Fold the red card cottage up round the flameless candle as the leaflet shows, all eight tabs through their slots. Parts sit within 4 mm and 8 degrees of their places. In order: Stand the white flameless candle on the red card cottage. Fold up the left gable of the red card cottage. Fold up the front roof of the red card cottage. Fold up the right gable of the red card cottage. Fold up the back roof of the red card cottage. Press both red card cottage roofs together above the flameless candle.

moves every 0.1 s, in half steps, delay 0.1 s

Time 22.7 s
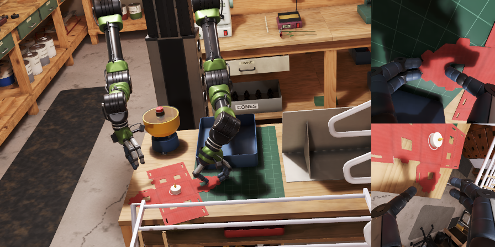C529 R419741630532576444538435434060t500461645i512538647m488538647e398705734 L487769628499600499403499475037t500528629i512473631m488474631e501711719

R514506508497492498500 L499492504501500496500
R523508509495488496500 L502490514500500493500
R525508510495486496500 L502488524500500493500
R525508510495486496500 L502484524502500487500
R522508511494486495500 L499478514505500479500
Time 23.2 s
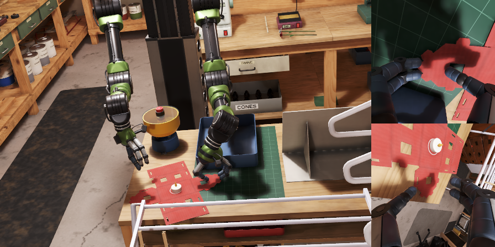C529 R423743631537575445541433438060t500461645i512538647m488538647e399706736 L487768630502600500403502475037t500528629i512473631m488474631e501712721

R523508509495486494500 L496472505508500469500
R521510508495488494500 L493470500510500463500
R523508506496488495500 L487468501511500458500
R523510509495488496500 L486466499510500455500
R523508509495486496500 L484466498511500454500
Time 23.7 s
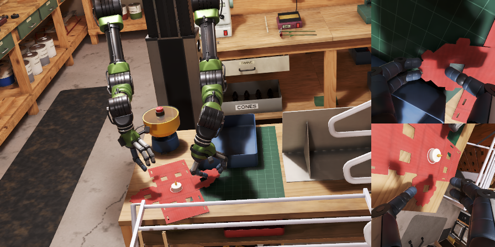C529 R428745633545571446544430444060t500461645i512538647m488538647e399708738 L487762630526596506407526476037t500528629i512473631m488474631e496710719

R522510511494486495500 L484466498511500454500
R523508509494486495500 L481468499511500454500
R525510510495486496500 L480470498511500454500
R524508508495486496500 L477472498510500455500
R523508509496488495500 L477476498509500457500
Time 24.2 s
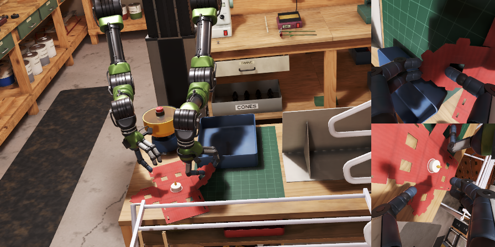C529 R433747634552568449548427452060t500461645i512538647m488538647e400709739 L484756630556582514421557480037t500528629i512473631m488474631e486702711

R523508509495488494500 L480480498509500464500
R525508510495488494500 L483482500506500472500
R525510510495486496500
R526510509495486496500 L498496503501502496500
R526510509495486496500 L506504505497500510500
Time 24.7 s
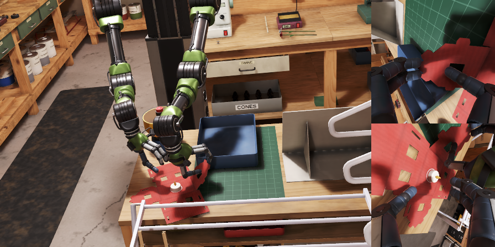C529 R438749636560564452549423459060t500461645i512538647m488538647e400710741 L481752629572567518435574483037t500528629i512473631m488474631e477692705

R523508509495488496500 L515510506495500524500
R515506506495492496500 L521516508491500536500
R508502506 L523520509489500542500
R502500504498498499500 L523524509488500543500
L519524509491500540500
